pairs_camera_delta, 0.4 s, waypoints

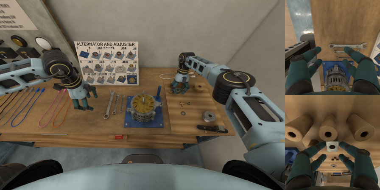R 253 -28 692, 0 82 57, 100 0 0, 32, tips 18 -24 131, 19 24 131, -19 24 131, -19 -24 131. L -258 34 483, 0 58 82, 1 -82 58, 55, tips 19 35 132, 19 -36 131, -19 -35 131, -19 35 131. Base. Head 0 54. Camera 577, 0 -58 -82

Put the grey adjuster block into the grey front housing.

R: position x=+0 y=-1 z=+0 rotation rx=-0.1 ry=+0.1 rz=+0.3 grip=-14 thumb thumb_x=+0 thumb_y=+5 thumb_z=+0 index index_x=+0 index_y=-9 index_z=+0 middle middle_x=+0 middle_y=-8 middle_z=+0 ring ring_x=+0 ring_y=+9 ring_z=+0 | L: position x=+0 y=+0 z=+0 rotation rx=-0.1 ry=+0.1 rz=-0.1 grip=-1 thumb thumb_x=+0 thumb_y=+1 thumb_z=+0 index index_x=+0 index_y=+0 index_z=+0 middle middle_x=+0 middle_y=+0 middle_z=+0 ring ring_x=+0 ring_y=+0 ring_z=+0 | base forward=+0 left=-1 turn_left=+0.0 | head pan=-0.1 tilt=+0.0
